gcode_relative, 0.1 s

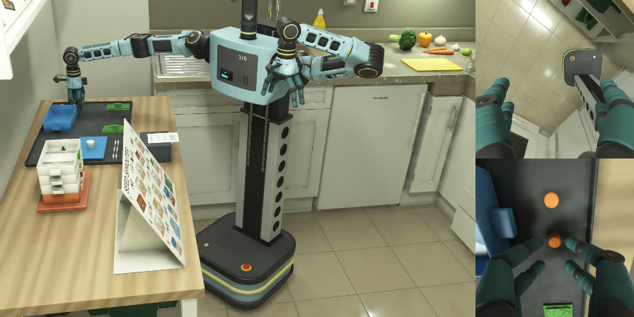R 365 -708 28, 0 0 -100, -73 -69 0, 27, tips 19 -22 131, 19 21 131, -19 22 131, -19 -22 131. L 260 309 325, 0 0 -100, -8 -100 0, 112, tips 19 66 131, 19 -66 131, -19 -66 131, -19 66 131. Base. Camera 1539 1115 927, -69 -53 -49, -63 78 4

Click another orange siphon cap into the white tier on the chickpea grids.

T1 G91 G1 X0.0 Y0.0 Z0.0 A0.0 B0.0 C0.0 S27.0
